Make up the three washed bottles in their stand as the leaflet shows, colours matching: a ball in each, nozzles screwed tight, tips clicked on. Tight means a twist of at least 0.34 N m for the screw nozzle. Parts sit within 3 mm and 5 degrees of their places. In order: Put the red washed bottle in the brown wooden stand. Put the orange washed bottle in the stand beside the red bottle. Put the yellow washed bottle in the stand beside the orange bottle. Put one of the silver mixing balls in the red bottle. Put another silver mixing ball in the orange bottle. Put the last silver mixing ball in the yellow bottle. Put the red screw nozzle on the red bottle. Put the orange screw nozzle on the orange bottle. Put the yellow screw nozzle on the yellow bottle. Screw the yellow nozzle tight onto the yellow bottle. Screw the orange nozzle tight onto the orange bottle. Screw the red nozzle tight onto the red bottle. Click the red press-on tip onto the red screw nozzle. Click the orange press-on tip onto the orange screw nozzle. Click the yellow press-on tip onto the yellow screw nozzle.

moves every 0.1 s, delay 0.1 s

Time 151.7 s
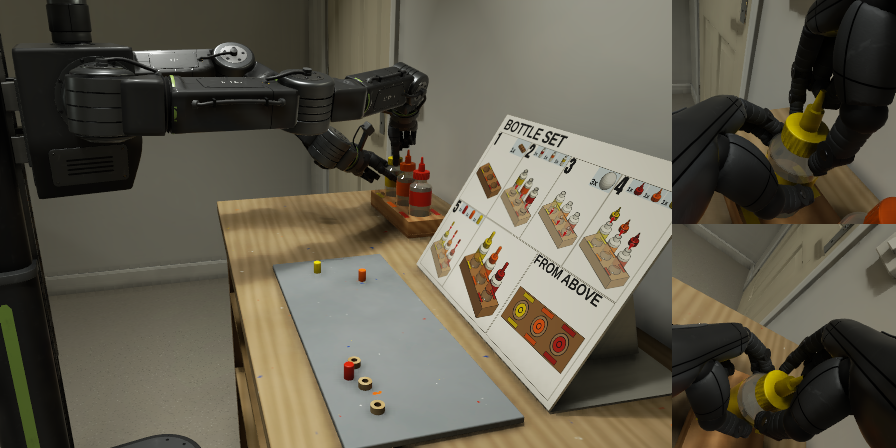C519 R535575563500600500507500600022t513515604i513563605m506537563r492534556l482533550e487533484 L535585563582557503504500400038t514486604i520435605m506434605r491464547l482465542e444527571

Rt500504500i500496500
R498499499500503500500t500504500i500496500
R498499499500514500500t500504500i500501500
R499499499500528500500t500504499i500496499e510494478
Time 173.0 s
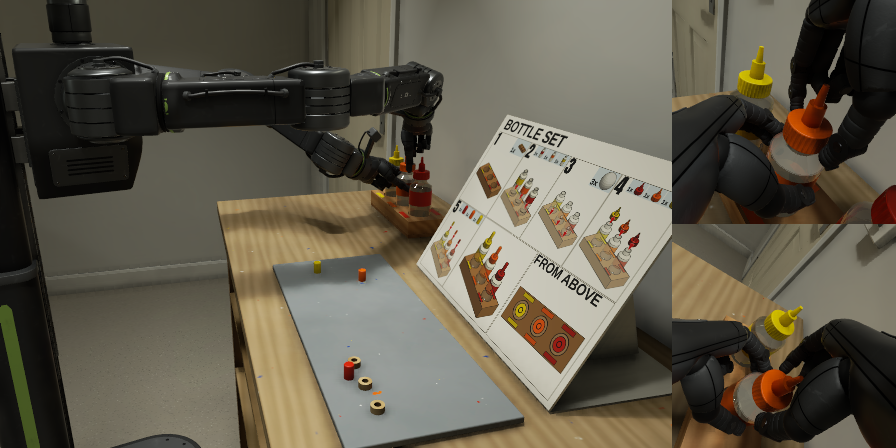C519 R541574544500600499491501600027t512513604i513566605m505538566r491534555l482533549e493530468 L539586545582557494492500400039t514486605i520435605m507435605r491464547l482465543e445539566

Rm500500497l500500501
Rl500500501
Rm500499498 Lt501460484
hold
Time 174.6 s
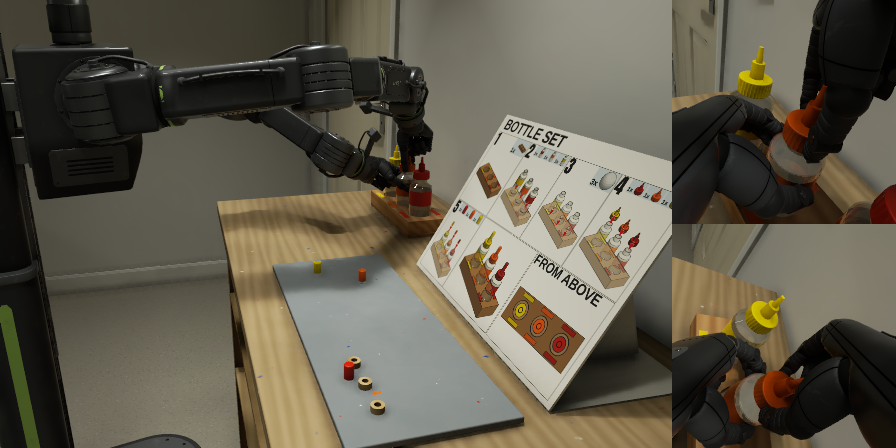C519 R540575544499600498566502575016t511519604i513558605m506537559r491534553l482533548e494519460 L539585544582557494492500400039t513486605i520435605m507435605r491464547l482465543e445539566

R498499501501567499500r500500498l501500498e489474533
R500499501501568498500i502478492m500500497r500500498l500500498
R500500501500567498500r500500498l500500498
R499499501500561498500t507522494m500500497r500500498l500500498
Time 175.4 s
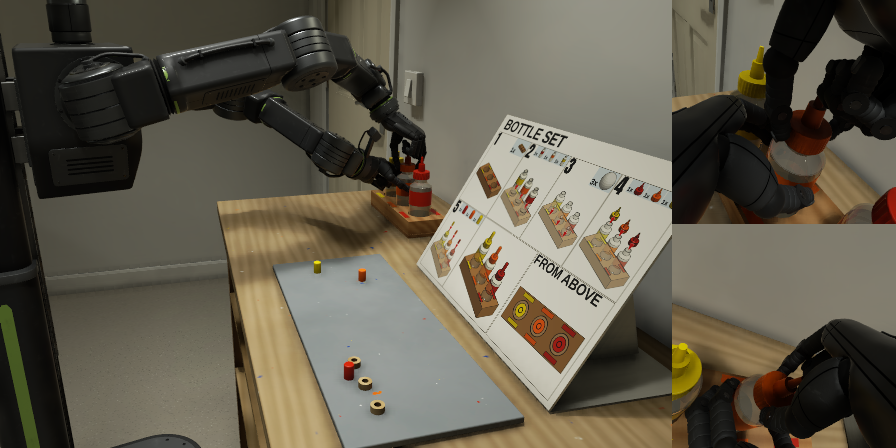C519 R541575544500600500597500474016t511519604i514557605m505537554r492534549l482534544e486515482 L539586545582557494492500400039t513486605i520435605m507435605r491464547l482465543e445539566

hold
hold
Rt505517495i501484495r500501499l500501500
R498499501500499500500t502506499i500494499r500501500l500501500
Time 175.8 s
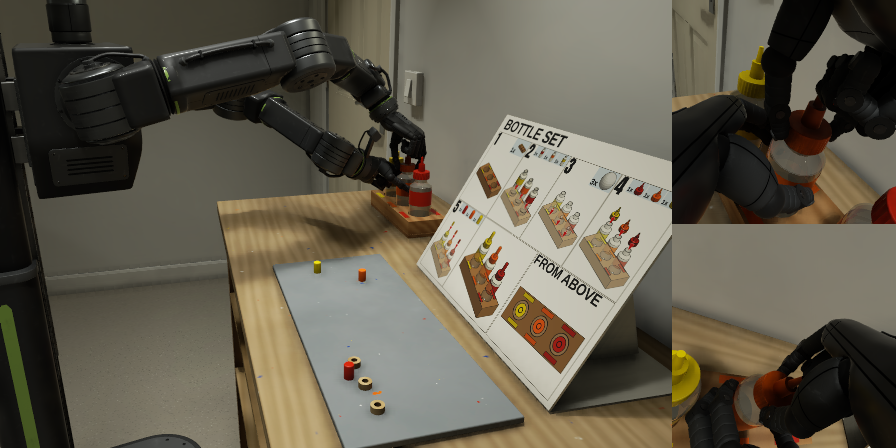C519 R541575544501600499596499472016t511519604i514558605m505538552r492535548l482535543e486515483 L539586545582557494492500400039t513486605i520435605m507435605r491464547l482465543e445539566

R499499501500498501500t500499500i500501500m500500501r500500501l500499500
R499499500500495501500t500499500r500499501l500499500
R499500500500485500500t500499500i500502500
R498500500500471500500t501498500i501502500e509494475
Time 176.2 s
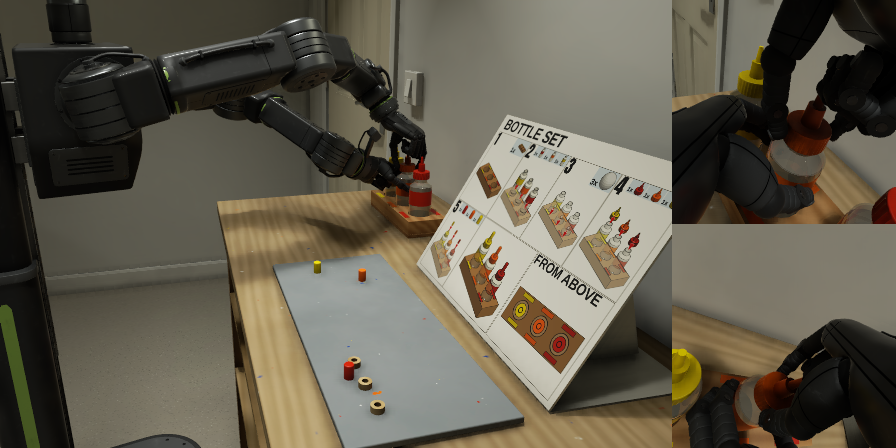C519 R541575545500600499598500479020t511516604i514560605m505538553r492535548l482534543e487514481 L539586545582557494492500400039t513486605i520435605m507435605r491464547l482465543e445539566

R498500500500456500500t501495500i500505500m500499501r500500501l500500501
R498500499500444501500t501495500i499504500m500500502r500500503e514498455
R498499499500437501500t501498500i499503500m500499508l501499504
R498499500501434501500i499502500m500500507
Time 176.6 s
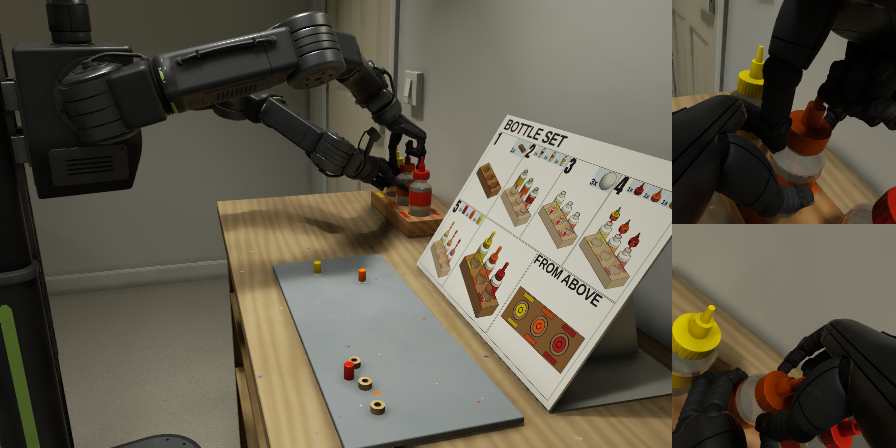C519 R540575544499600499594501534026t512512604i514564605m505537556r492534551l482534545e491513468 L539586545582557494492500400039t513486605i520435605m507435605r491464547l482465543e445539566

R499499500501434500500i499501500m500500506r500500502
R500499500502434500500m500501506l500500501
R500499500502434500500m500501507r500500502l500500501
R500500500502434500500m500501506l500500501
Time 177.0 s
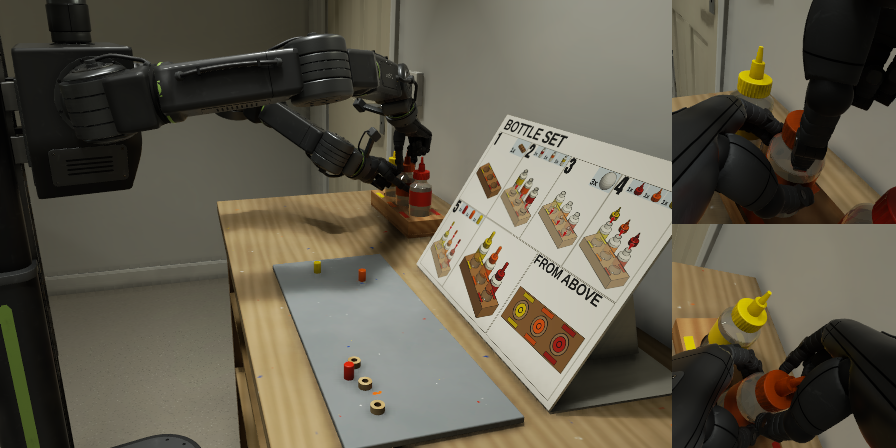C519 R540574544500600498536502593026t512513604i513565605m505537565r492534553l482533548e494523459 L539586545582557494493500400039t513486605i520435605m507435605r491464547l482465543e445539566

R499500500502440500500r500500502l500500501
R498500500502449501500m500500499l500500501
R496500500502466501500m500500496l500500501
Rr500499501l500500501
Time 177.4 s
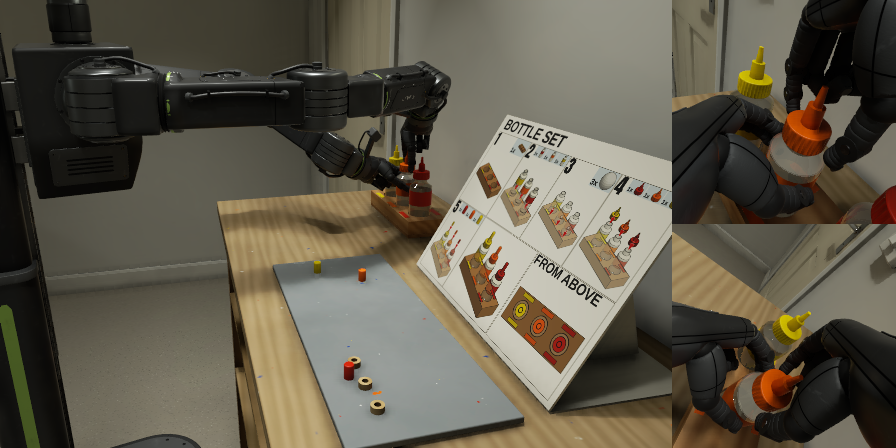C519 R540574545500600500484500599026t512513604i513565605m505537564r492534555l482533549e492531472 L539586545582557494492500400039t513486605i520435605m507435605r491464547l482465543e445539566

hold
hold
hold
R498500500
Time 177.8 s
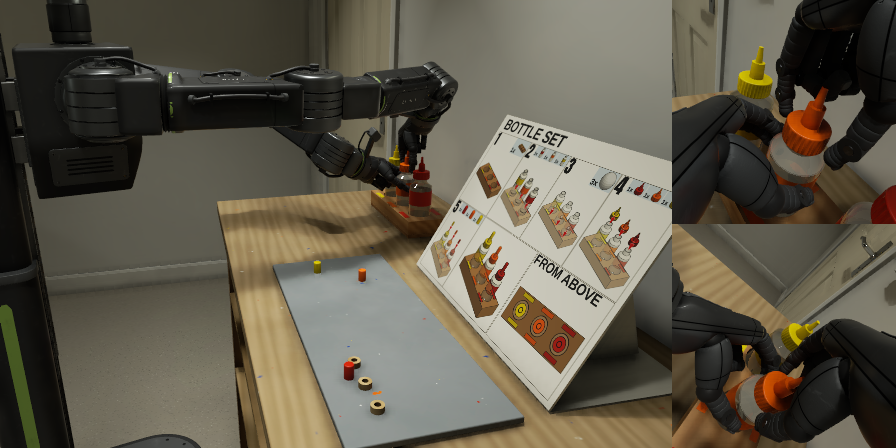C519 R540574544499600500481500598026t512513604i513565605m505537563r492533555l482533549e491531474 L539586544582557494492500400039t513486605i520435605m507435605r491464547l482465543e445539566

hold
hold
hold
Lt503460484i499521494m498522492
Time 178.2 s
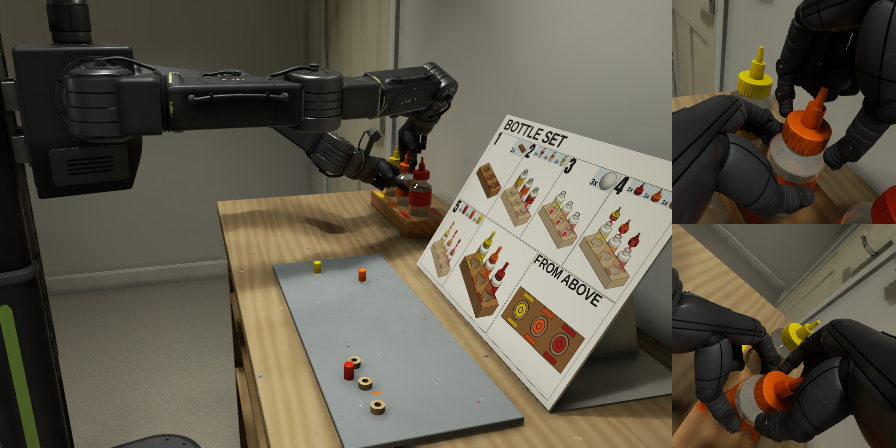C519 R540575545500600500481500598026t512513604i513565605m505537563r492533555l482533549e491531474 L539586545582557494492500400039t513486605i520435605m507435605r491464547l482465543e445539566

hold
R497500499
hold
R497500499
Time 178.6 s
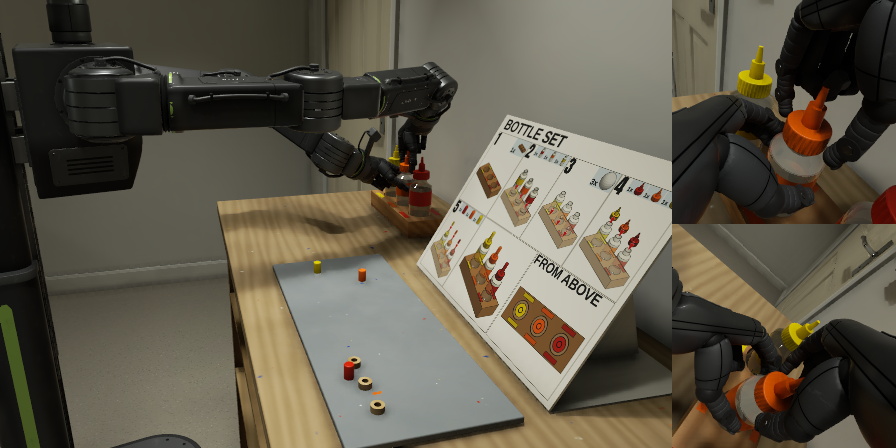C519 R540575545500600500481500598026t512513604i513565605m505537563r492533555l482533549e491531474 L539586545582557494492500400038t514486605i522436605m506435605r491464547l482465543e445539566

Rm500499500
hold
hold
Rt501505500i500495500
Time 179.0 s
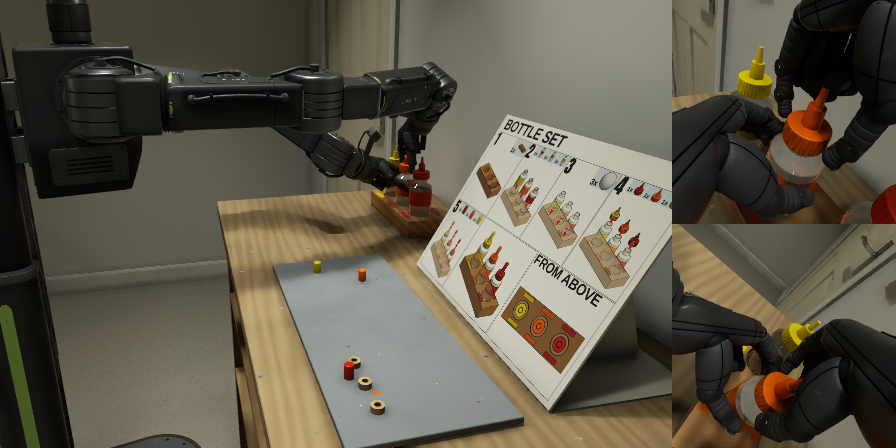C519 R540575545500600500481500598026t512513604i513565605m505536563r492533555l482533549e491531473 L539586544582557494492500400039t514487605i522436605m506435605r491464547l482465543e445539566

hold
R498500499500501499500t500505500i500495500
R498500499500504499500t500499500i500495500
R498499499500515499500t500499500i500495500e506495480 Le500502499
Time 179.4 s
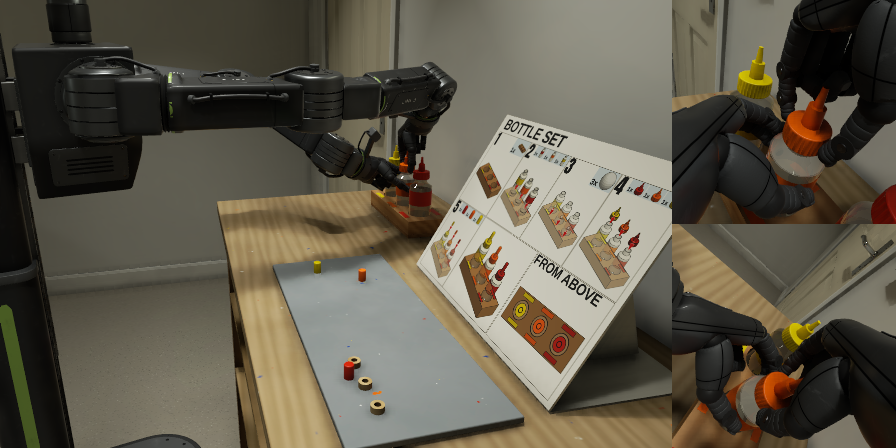C519 R540575544500600500484500599020t513516605i513559606m505536562r492533555l482533549e492531472 L539586544582557494492500400039t514487605i522436605m506435605r491464547l482465543e445539566

R498499500500529500500t500501500i500499500
R498500499500545500500t501510499i501492498m500500499r500500499
R498500499500556500500t501518496i502484495m500500497r500500498l501500498
R497500500501563500500t502523493i503478492r500500497e499461483
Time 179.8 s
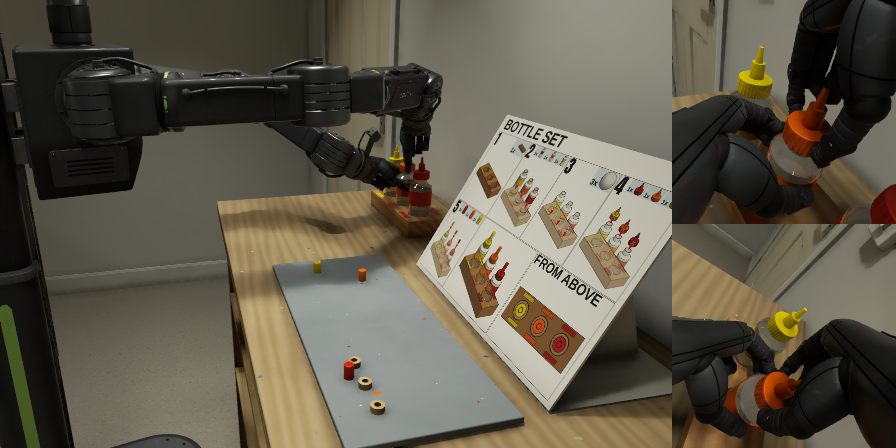C519 R540575544500600498525502597017t512518604i513558605m505536561r492533555l482533549e494526461 L539586544582557494492500400039t513487605i522436605m506435605r491464547l482465543e445539566

R497500500502565500500m500500497 Lt504459484m498521493
R498499500502566499500t503522494i503478492m500500497r500500498l500500498
R499499500501567498500r500500498
R500499500500568498500m500500497r500500498l500500498
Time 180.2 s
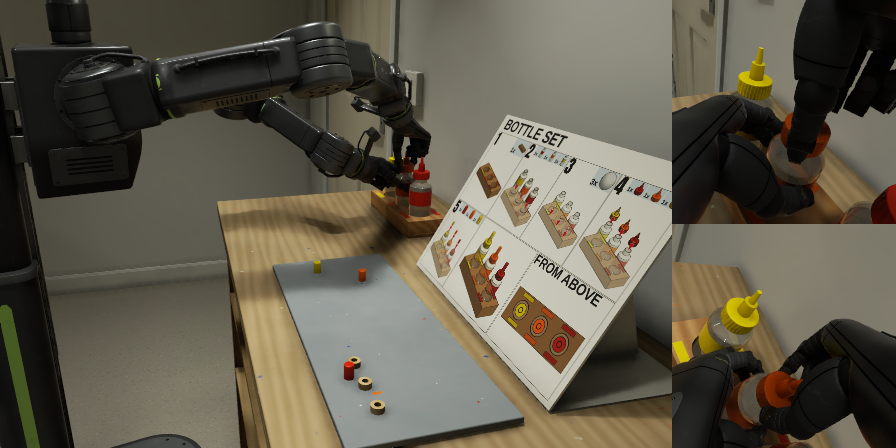C519 R540575544498600499589502546016t512519604i513558605m505537558r492533551l482533546e492514463 L539585544582557494492500400039t513487605i522436605m505435605r491464547l482465543e445539566

R500499500500567498500
R499499500500561498500m500500497r500500498l501501498
R498499500499551498500
R498499500499534498500
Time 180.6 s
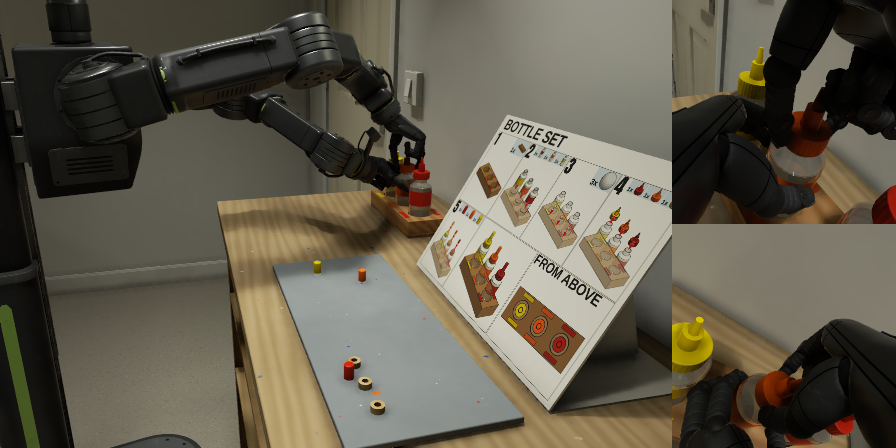C519 R540575544499600500599501487016t512519604i513558605m505537556r492533550l483534544e488514478 L539586545582557494492500400039t514487605i522436605m505435605r491464547l482465543e445539566

Rm500500498r500501498l500501499
R498499500
hold
Rt502515496i502484495m500501498r499501499l499501499
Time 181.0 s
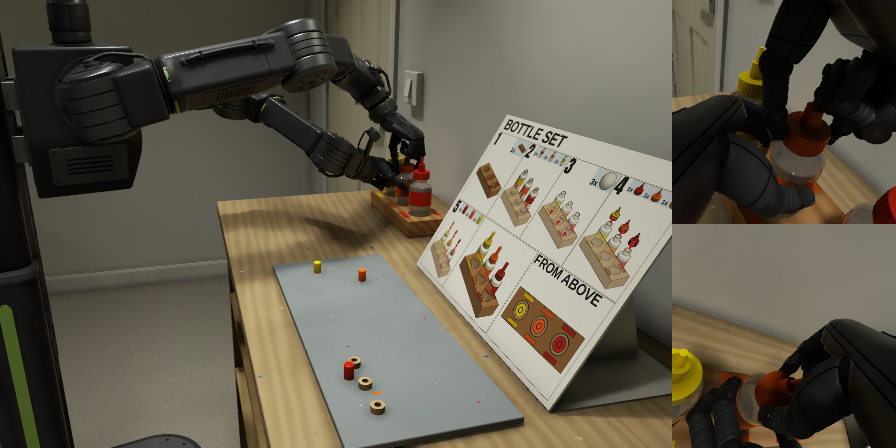C519 R540575544500600500596500472016t512519604i513558605m505537554r492534548l482535543e487515482 L539586545582557494492500400039t514487605i522436605m505435605r491464547l482465543e445539566

hold
hold
Rt501508499i501491498
R499499500500499500500t500500501i500499500m500499501r501500500
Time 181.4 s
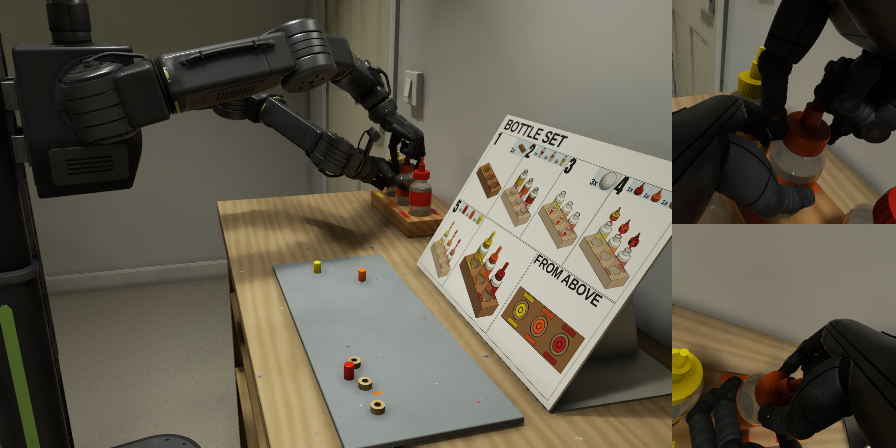C519 R540575544500600500596500472018t513518604i513558605m505538553r491535547l481536543e486515482 L539586545582557494492500400039t514487605i522436605m505435605r491464547l482465543e445539566

R499499500500498500500t500499500i500501500
R499499500500495500500t500499500i500501500
R498499499500484500500t500498500i500501500e505495488
R499499499500471500500t500497500i500502500 Li496521494m500521493
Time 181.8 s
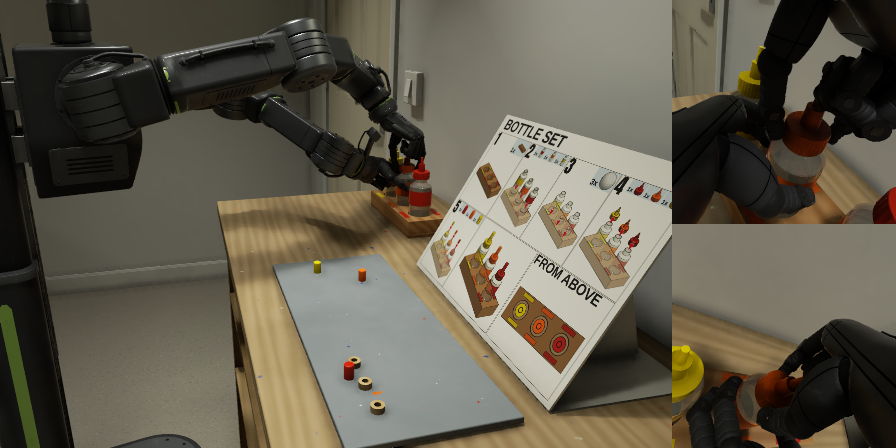C519 R540575544500600500598500478020t513517605i513561606m505537554r492535547l481536543e487514480 L539586545582557494492500400039t514487605i522436605m505435605r491464547l482465543e445539566

R498499499500455500500t500496500i500505500m500499503r499499502l500500502
R498500499500444501500m500499505r499499505l500499503e514499456
R498499499500437500500m500501505r500500504l501498505
R498499499501435500500m500501505r500500503l501499503
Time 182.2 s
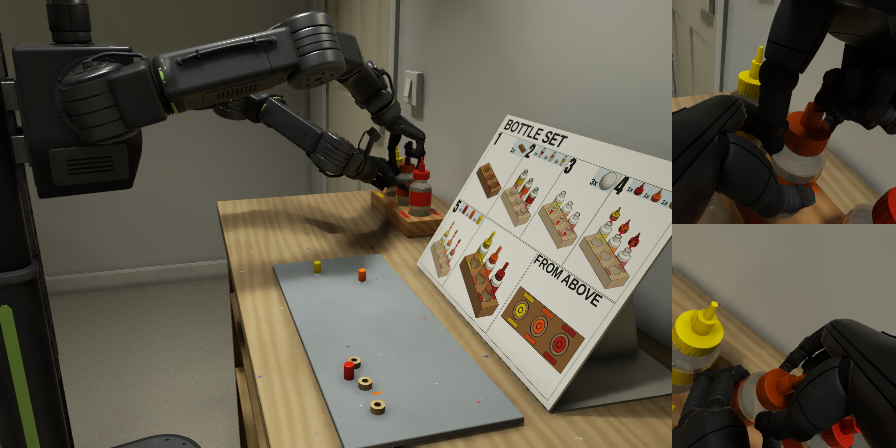C519 R540575544499600499594501535025t512513605i513565606m505536558r492534551l482534546e491513467 L539586545582557494492501400039t514487605i520436605m505435605r491464547l482465543e445539566

R499499499501434500500m500501505r500500502
R500499500501434500500m500501505l500499503
R501499500501434500500m500500505r500500502
R500500500502435500500m500500504
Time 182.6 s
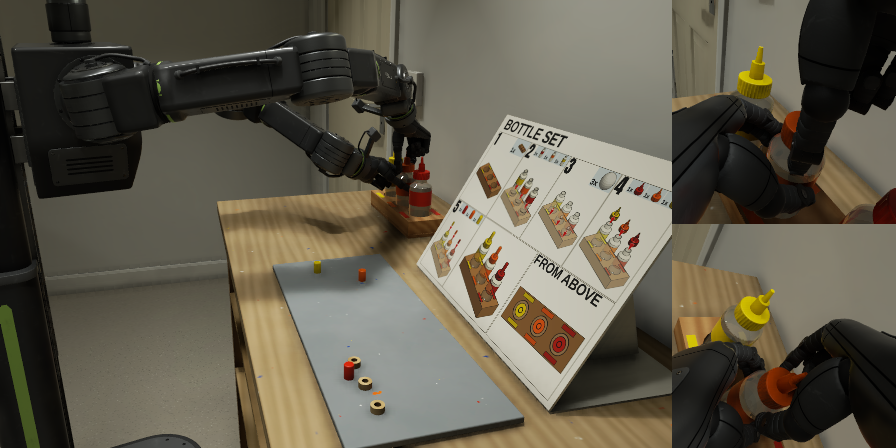C519 R540575544500600497545503589026t512513605i513566606m505537563r492534553l482533549e494522459 L539585545582557494493501400039t514486605i520435605m505435605r491464547l482465543e445539566

R499500500502440501500r500500502
R498501500502449501500
R496501501502466501500
hold
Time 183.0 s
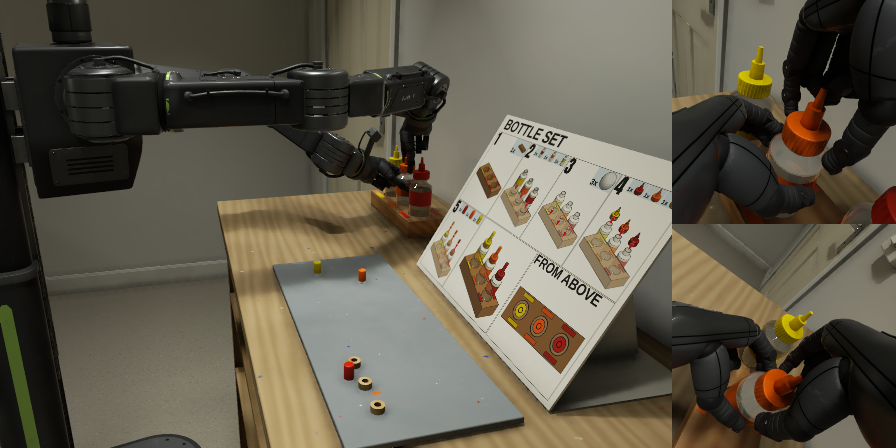C519 R540575544501600499487501599026t512513605i513566606m505537565r492534555l482533550e492530470 L539586545582557494493501400039t514487605i520436605m505435605r491464547l482465543e445539566

R496501500 Lt502459484
Rm499500500
hold
Rm500500499
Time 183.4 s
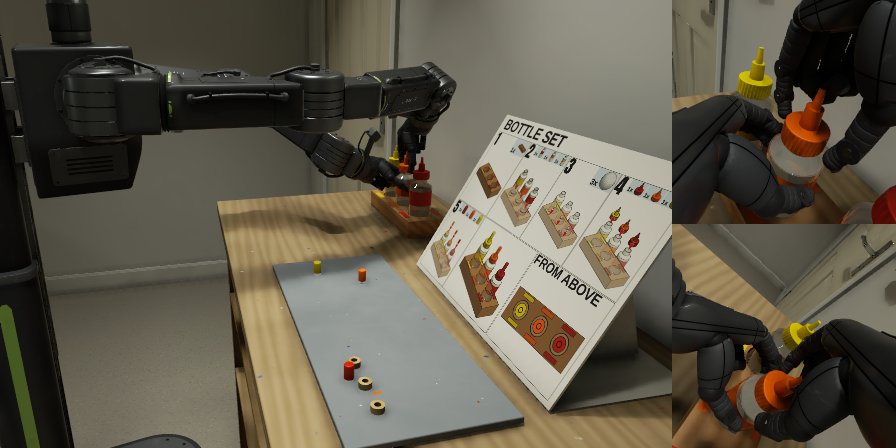C519 R540575544500600500481500598026t512513605i513566606m505537564r492534555l482533550e492531472 L539585545582557494493501400039t514487605i520436605m505435605r491464547l482465543e445539566

hold
Rt500505500i499495500m501500499
Rm500500499
Rt500505500i500495500
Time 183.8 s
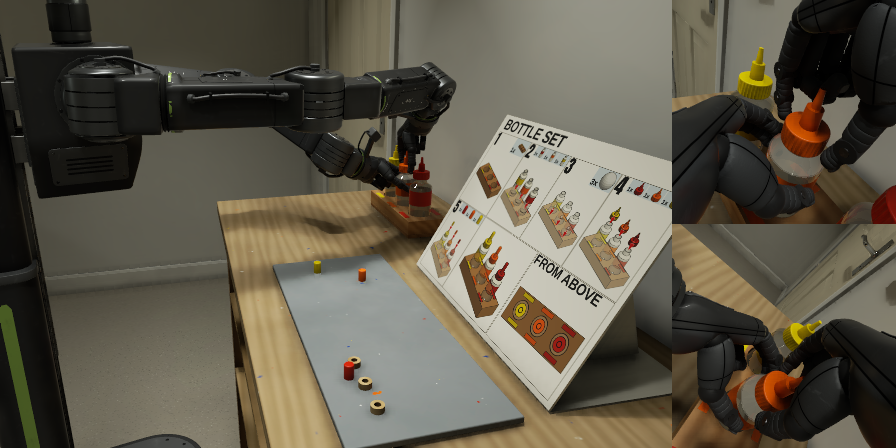C519 R540575544500600500481500598021t513516605i512562606m505537563r492534555l482533550e492531472 L539585545582557494492501400039t514487605i520436605m505435605r491464547l482465543e445539566

R498500499500501500500t500505500i500494500
R498500499500508500500t500502500i500494500
R498499500500521500500t500503499i500495499e507494474
R499500500500537500500t501512497i502488497m500500498r500500498l501500499
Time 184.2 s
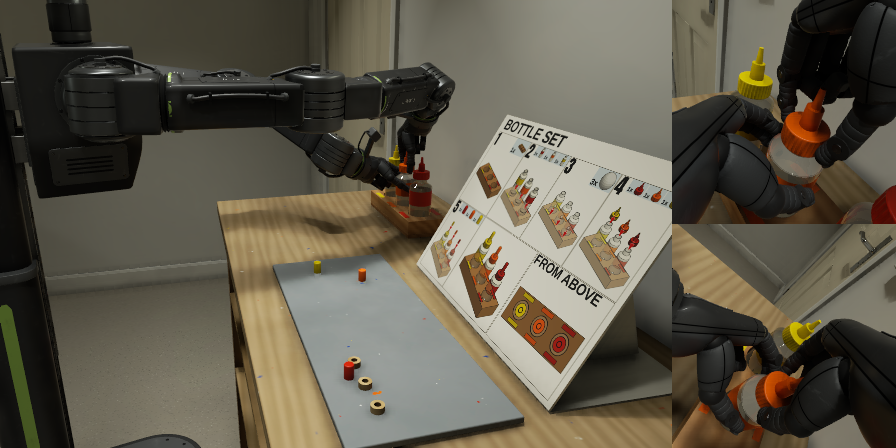C519 R540575544500600499490501599018t512517605i512559606m505537562r492534555l482533550e493530469 L539585545582557494492501400039t514487605i520436605m505435605r491464547l482465543e445539566

R498500499500552500500t503521494i503481493m500500497l501500498
R497500499501561499500t503523493i503478492r500500497e502464473 Lt501459484
R497499500502565499500t503523493m500500497l501500498
R497499500502566499500r500500498l500500498
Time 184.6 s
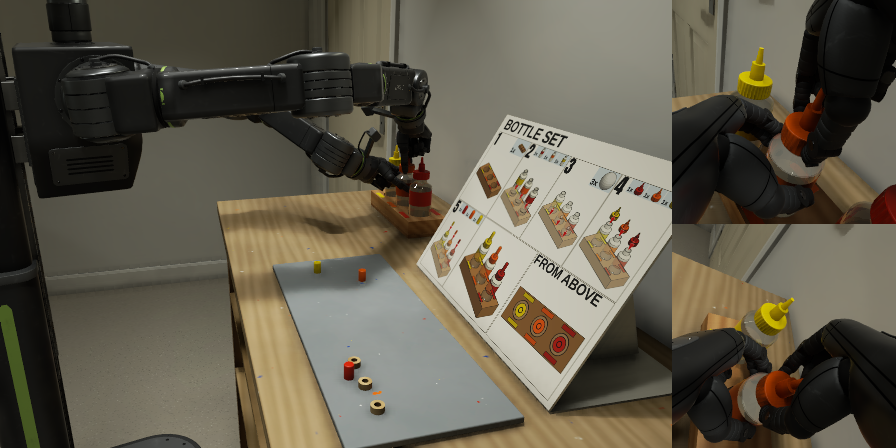C519 R540575544500600498551502586016t512519604i513558605m505537560r492534552l483533548e494520459 L539585544582557494492501400039t513487605i520436605m505435605r491464547l482465543e445539566

R498499500502567499500m500500497r500500498l500500498
R499499501501567499500r500500498l500500498e487477539
R500499501500568498500
R500499500499564498500t504522494m500500497r500500498l500501498
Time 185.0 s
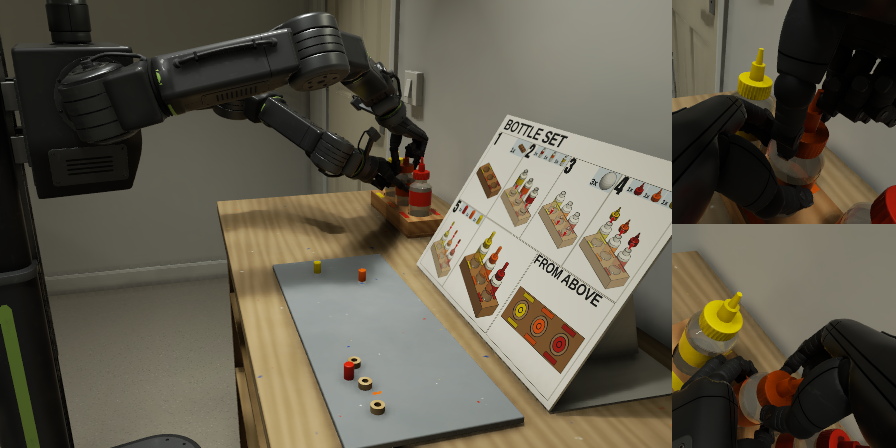C519 R540575544498600500598502519016t512520604i513558605m505538557r492534550l482533545e491512469 L539585544582557494492500400038t512487605i520436605m505435605r491464547l482465543e445539566

R499499500499557498500
R498499500499543498500
Rt503522493m500500498r500501499l500501499
R498499500499512499500
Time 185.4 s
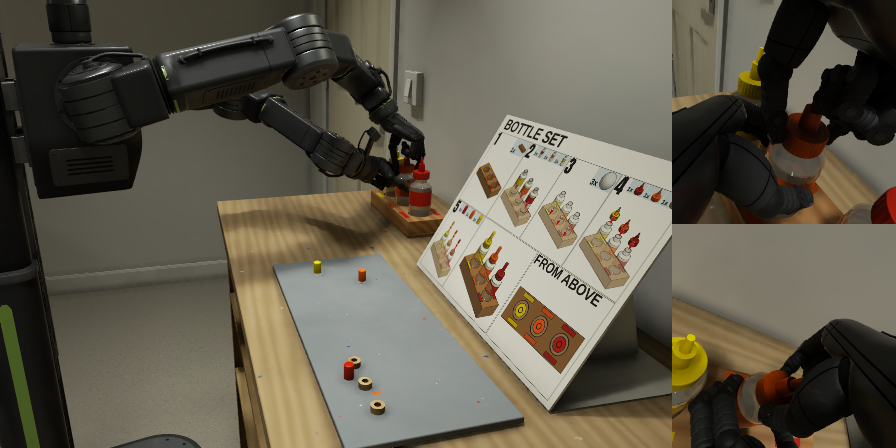C519 R540575544500600500597500474016t513520604i513559605m505538555r492534548l482534544e486514481 L539585545582557494492500400038t513487605i520436605m505435605r491464547l482465543e445539566

hold
Rt502522493m500500498r499501499l500501499
Rt501515496i502484496
Rt501511497i502488497
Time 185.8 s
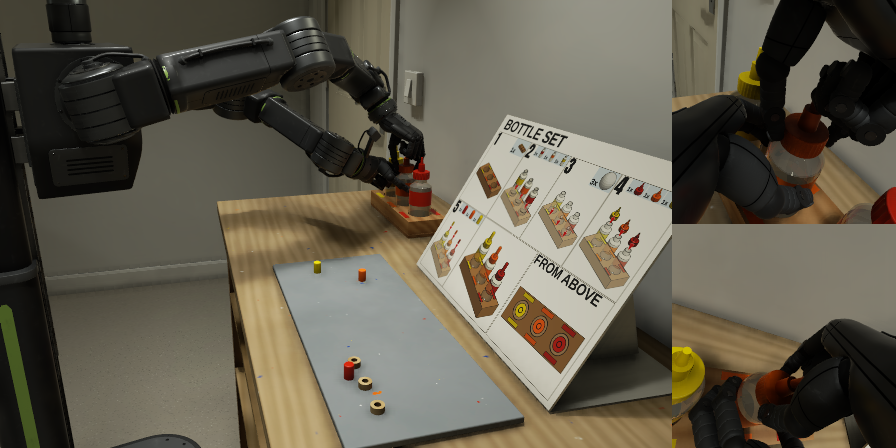C519 R540575544500600500596500472016t513520604i512559605m505538553r491535547l482536543e486514483 L539585545582557494492500400038t513487605i519436605m505435605r491464547l482465543e445539566

R499499499500499500500t500504499i500496499m500500501r501500500l500499500
R499499499500498500500t500499500i500500499r501499501
R499499499500497500500t500499500i500501500
R499499500500495500500t500498500i500501500
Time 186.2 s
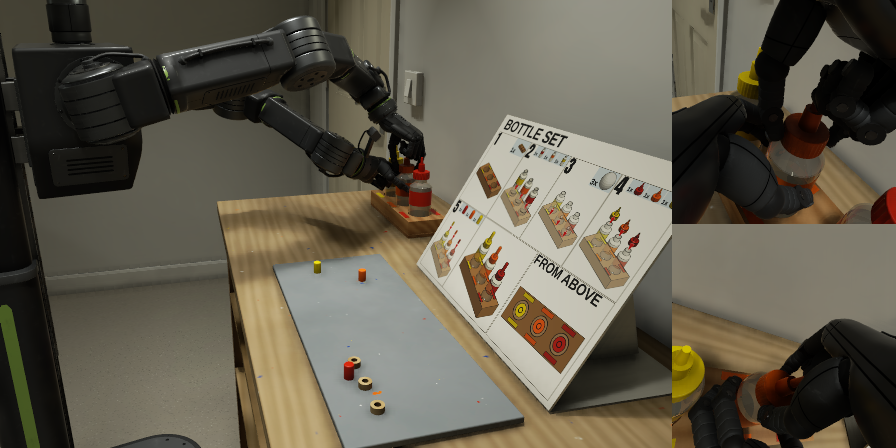C519 R540575544500600500596500473019t513518604i512561605m505538554r492534548l481535543e486514482 L539585545582557494492500400038t513487605i519436605m505435605r491464547l482465543e445539566

R499499500500485500500t500498500i500501500
R499499500500471500500t500494500i500504500m500499501r500500501l501500501
R498500499500455500500t500495500i500505500m500498504r500500503l501498502
R498499499500444500500t500497500i500503500m500499504l500499504e514498455
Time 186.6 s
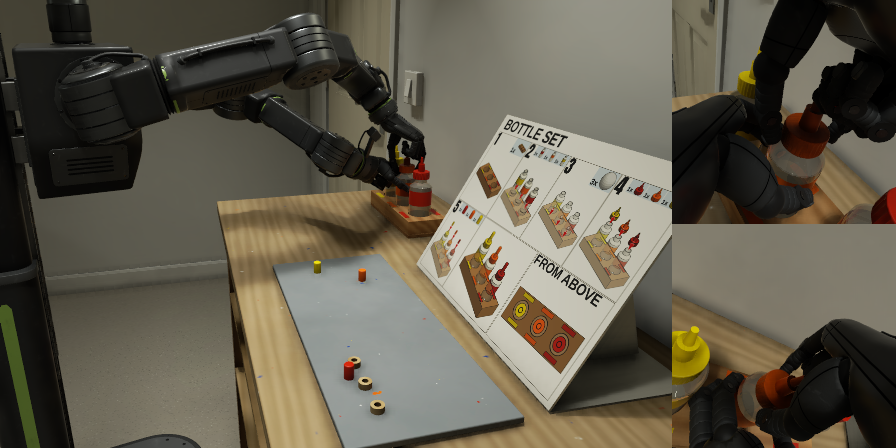C519 R540575544500600499600500501025t513513604i512565605m505537556r492534549l482534544e489513475 L539585545582557494492500400038t513487605i519436605m505435605r491464547l482465543e445539566

R498499499501438500500m500498506r499501504l500499503
R498499500501435500500m500499506r499500503
R499499500501434500500m500500506r499500503l500500501
R500499500501433500500m500502505r500500502l500500501
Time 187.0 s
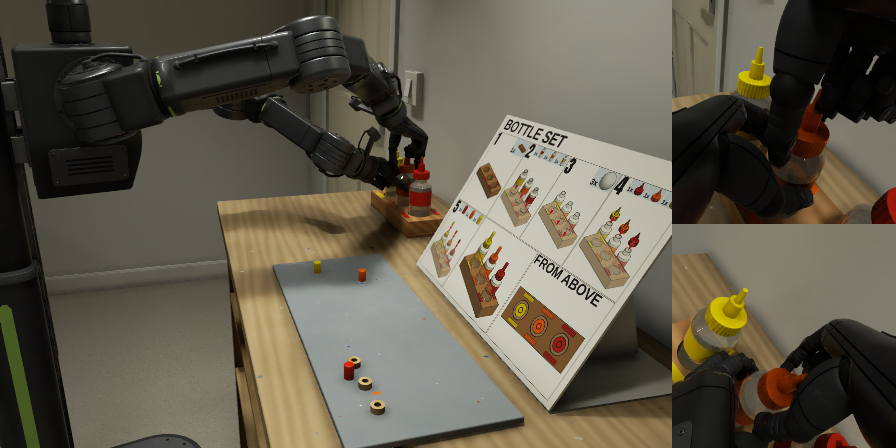C519 R539575544499600498575502567025t513513604i512566605m505535562r491534553l482533547e493516461 L539585545582557494493500400038t513486605i519436605m505435605r491464547l482465543e445539566

R500499500501433500500m500502505l500500501
R500500500502435500500m500503504r500500501l500500501
R499501501502441501500m500502503l500500501
R498501501502449501500r500499501l501500501
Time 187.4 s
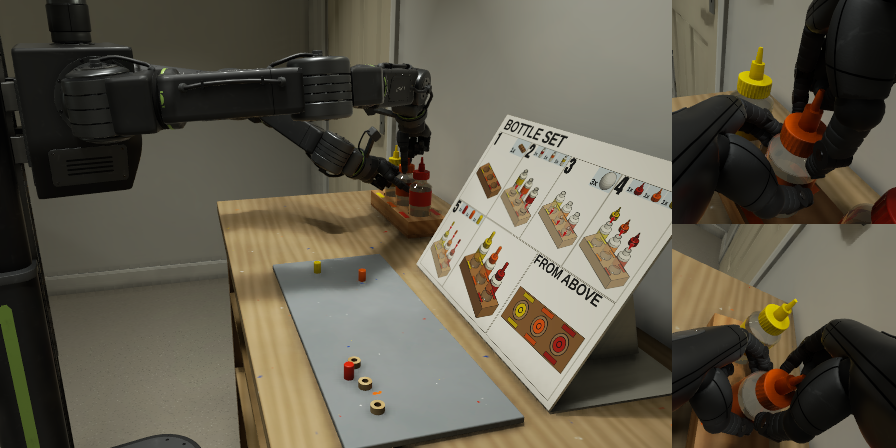C519 R540575544501600498511502599026t513513604i512566605m505537565r491534555l482533548e494528463 L539585545582557494493500400039t513486605i519436605m505435605r491464547l482465543e445539566

R496502501502466501500m500501501l501500501
R495501501501482501500
R496501500l500500501
Rm500501500
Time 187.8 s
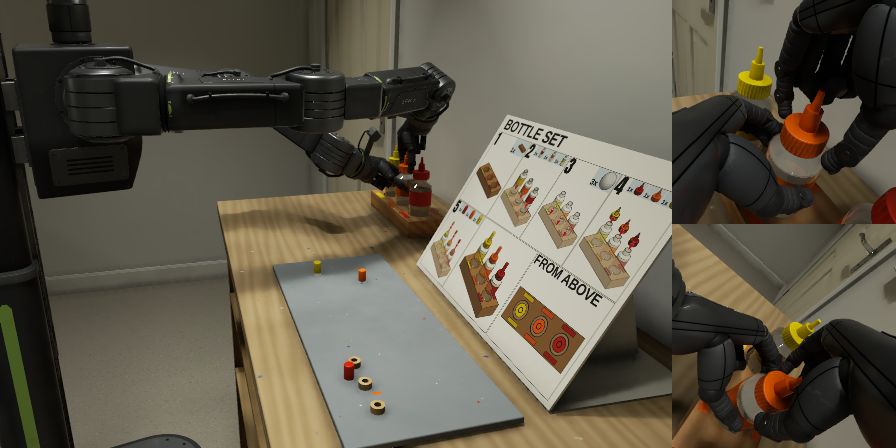C519 R540575544500600500481500598027t513513604i512566605m505538565r492534556l482533550e492531472 L539585545582557494492500400039t513486605i519436605m505435605r491464547l482465543e445539566

hold
hold
Rm500500499
R498500500500500500500m500499499
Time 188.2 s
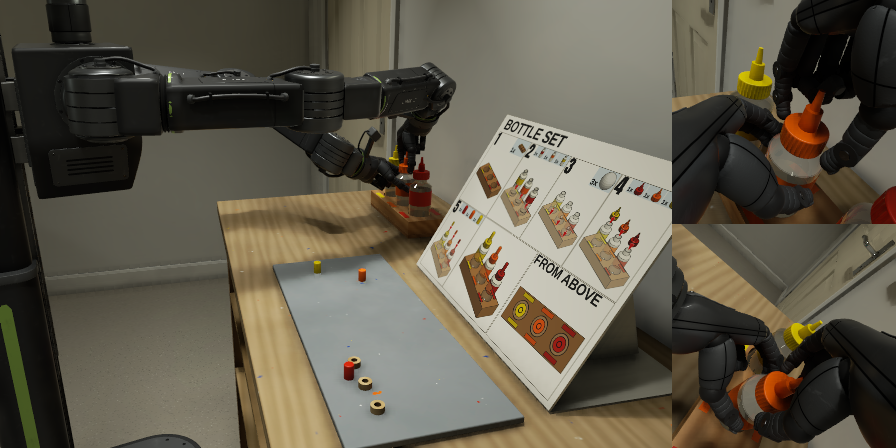C519 R540575544500600499481501598027t513513604i512566605m505538564r492534556l482533550e492531472 L539585545582557494492500400039t513487605i519436605m505435605r491464547l482465543e445539566

Rt499505500i500495500m500498498
R498500499
R498500499500501500500i500495500
Rt500504500i500496500 Lt503459484
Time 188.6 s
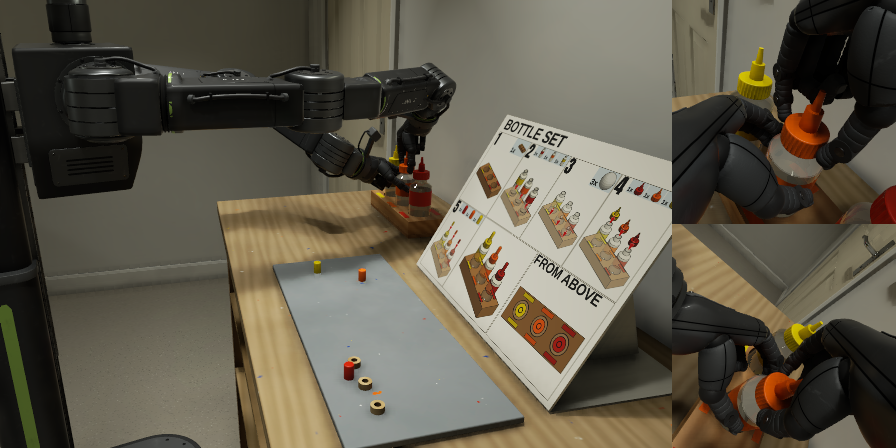C519 R539575544500600500481500598020t512516604i513561605m505537562r492534556l482533550e492531472 L539585544582557494492500400039t512487605i520436605m505435605r491464547l482465543e445539566

R498500500500510500500t500499500i500496500e504496488
R498500500500523500500i500496500
R499500499500539499500t501505499
R498500499500553499500t502514497i502489497m500500498r500500498l500500498
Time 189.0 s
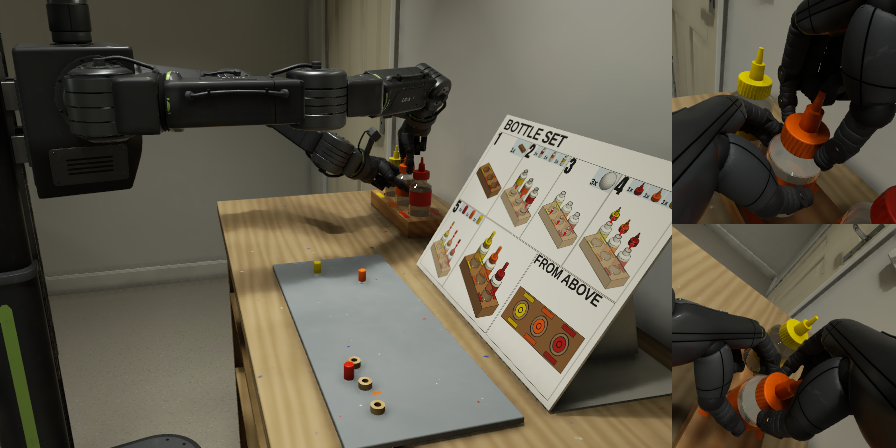C519 R540575544500600498510502599018t512517604i513559605m505536562r492534556l482533550e494529465 L539585544582557494492500400039t513487605i520436605m505435605r491464547l482465543e445539566

R498500499501561499500t502522495i503481494m500500497
R497500500502565500500t502522494i503478492r500500497l501500498e497459496
R498500501502566499500m500500497l501501498
R499499501502567499500r500500498
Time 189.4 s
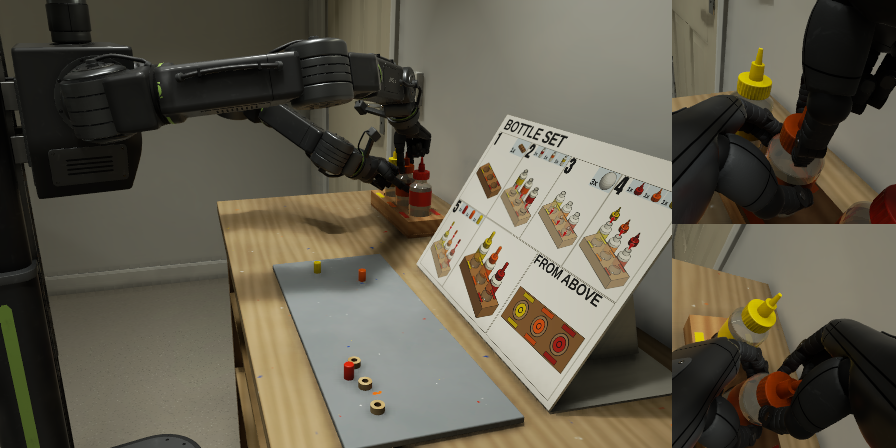C519 R539576544499600498567502574016t512519604i514558605m505537560r492534553l482533547e493517460 L539585544582557494492501400039t512487605i520436605m505435605r491464547l482465543e445539566

R500499500501567498500i502479493r500500498l500500498
R500499500500568498500m500500497r500500498l500500498
R500499500499563498500
R499499500499556498500r500500498l500500498
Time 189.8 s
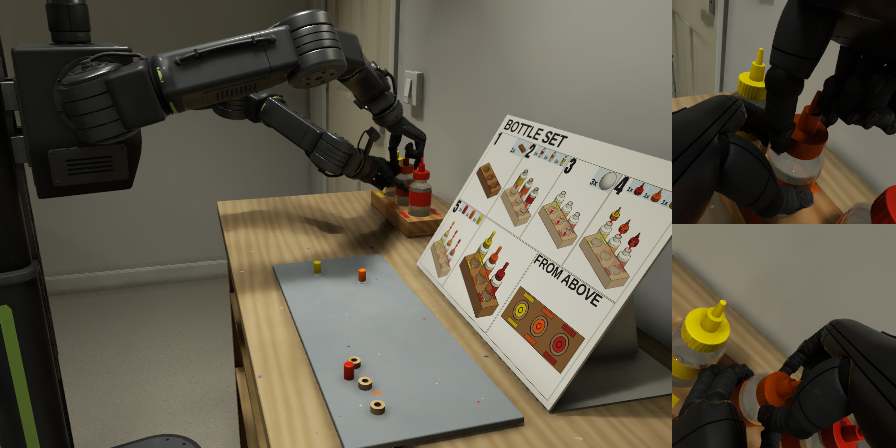C519 R540576544498600500600502508017t513519604i513558605m505538558r492533551l482534545e490512473 L539585544582557494492500400039t513487605i520436605m505435605r491464547l482465543e445539566

R498499499499541498500
R498499499499524498500m500500498r500501498l500501498
hold
hold
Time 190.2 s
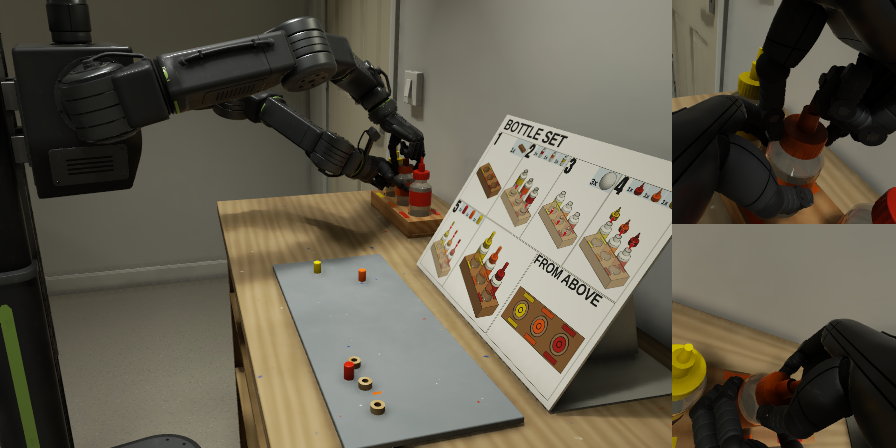C519 R540575544500600500596500472017t514519604i513558605m505538557r492534548l482535543e487515482 L539585545582557494492500400039t513487605i520436605m505435605r491464547l482465543e445539566

hold
Rt499520494m500500498r500501499
Rt499510498i501490498m500500499
R498499500499499500500t500499500i500501500m500500501r500499500
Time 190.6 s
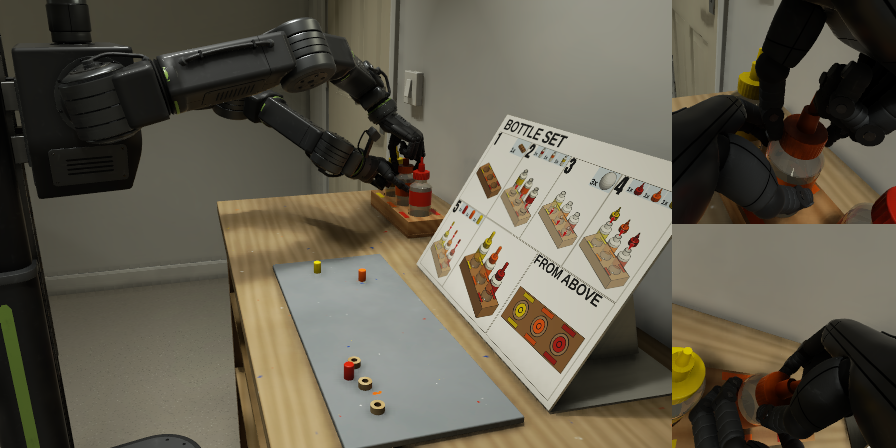C519 R540575544500600500596500472017t514518604i513558605m505539556r492535548l482535543e486515482 L539585545582557494492500400039t513487605i520436605m505435605r491464547l482465543e445539566

R498499500499498500500m500500501r500499501
R498500500500495500500t500498500i500501500
R499500500500484500500t500498500i500501500e504495488
R499499500500471500500t500497500i500502500
